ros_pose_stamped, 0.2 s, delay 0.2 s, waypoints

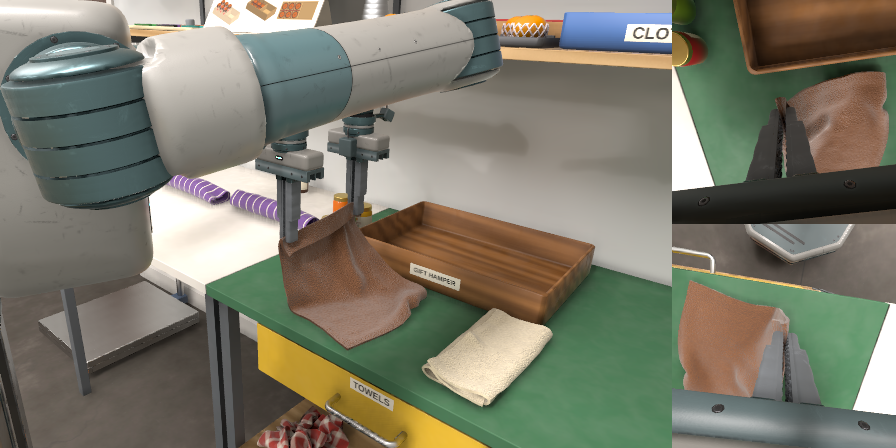R 408 148 158, -1 0 -100, -37 93 0, 4. L 600 223 159, 0 0 -100, 37 -93 0, 6. Base. Camera 41 -682 529, 46 81 -36, 87 -48 3
right_pose: {position: {x: 0.4080, y: 0.1477, z: 0.1576}, orientation: {x: 0.188, y: -0.982, z: 0.001, w: 0.006}}
right_gripper: {position: 0.0044}
left_pose: {position: {x: 0.6002, y: 0.2229, z: 0.1585}, orientation: {x: -0.982, y: -0.187, z: -0.002, w: 0.001}}
left_gripper: {position: 0.0055}
base: {forward: 0.0000, left: 0.0000, turn_left: 0.000}

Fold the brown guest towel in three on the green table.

right_pose: {position: {x: 0.4049, y: 0.1532, z: 0.1522}, orientation: {x: 0.189, y: -0.982, z: -0.001, w: -0.003}}
right_gripper: {position: 0.0041}
left_pose: {position: {x: 0.5984, y: 0.2279, z: 0.1539}, orientation: {x: -0.982, y: -0.187, z: 0.004, w: 0.001}}
left_gripper: {position: 0.0047}
base: {forward: 0.0000, left: -0.0001, turn_left: 0.000}
